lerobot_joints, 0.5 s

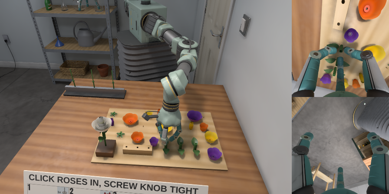R joints -1 136 8 108 -74 97 78, 348 -399 343, 0 0 -100, 0 100 0, 142, tips 0 -82 147, 71 41 147, -71 41 147. L joints 113 96 -114 50 -121 98 -145, 229 818 72, 8 7 -99, 34 -94 -4, 23, tips 0 20 147, 17 -10 146, -17 -10 147. Torso joints 312. Base. Camera 492 1307 672, -28 -76 -58, -94 34 0
{"right_j1.pos": -1.1, "right_j2.pos": 136.1, "right_j3.pos": 7.7, "right_j4.pos": 108.0, "right_j5.pos": -73.8, "right_j6.pos": 97.3, "right_j7.pos": 78.4, "right_grip.pos": 100, "right_thumb_x.pos": 0.0, "right_thumb_y.pos": -81.8, "right_thumb_z.pos": 146.7, "right_index_x.pos": 70.7, "right_index_y.pos": 40.8, "right_index_z.pos": 146.7, "right_middle_x.pos": -70.7, "right_middle_y.pos": 40.8, "right_middle_z.pos": 146.7, "left_j1.pos": 113.4, "left_j2.pos": 96.0, "left_j3.pos": -114.4, "left_j4.pos": 50.4, "left_j5.pos": -120.8, "left_j6.pos": 97.9, "left_j7.pos": -145.1, "left_grip.pos": 16, "left_thumb_x.pos": 0.0, "left_thumb_y.pos": 19.7, "left_thumb_z.pos": 146.6, "left_index_x.pos": 16.9, "left_index_y.pos": -9.7, "left_index_z.pos": 146.3, "left_middle_x.pos": -17.4, "left_middle_y.pos": -9.8, "left_middle_z.pos": 146.7, "t1.pos": 311.9, "forward.pos": 0.0, "left.pos": 0.0, "turn_left.pos": 0.0}

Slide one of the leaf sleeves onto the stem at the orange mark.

{"right_j1.pos": -1.1, "right_j2.pos": 136.1, "right_j3.pos": 7.7, "right_j4.pos": 108.0, "right_j5.pos": -73.8, "right_j6.pos": 97.3, "right_j7.pos": 78.4, "right_grip.pos": 100, "right_thumb_x.pos": 0.0, "right_thumb_y.pos": -81.8, "right_thumb_z.pos": 146.7, "right_index_x.pos": 70.7, "right_index_y.pos": 40.8, "right_index_z.pos": 146.8, "right_middle_x.pos": -70.7, "right_middle_y.pos": 40.8, "right_middle_z.pos": 146.8, "left_j1.pos": 112.1, "left_j2.pos": 95.5, "left_j3.pos": -119.9, "left_j4.pos": 49.6, "left_j5.pos": -113.3, "left_j6.pos": 91.3, "left_j7.pos": -142.9, "left_grip.pos": 17, "left_thumb_x.pos": 0.0, "left_thumb_y.pos": 19.8, "left_thumb_z.pos": 146.6, "left_index_x.pos": 17.6, "left_index_y.pos": -9.4, "left_index_z.pos": 146.4, "left_middle_x.pos": -17.4, "left_middle_y.pos": -9.9, "left_middle_z.pos": 146.7, "t1.pos": 311.9, "forward.pos": 0.0, "left.pos": 0.0, "turn_left.pos": 0.0}
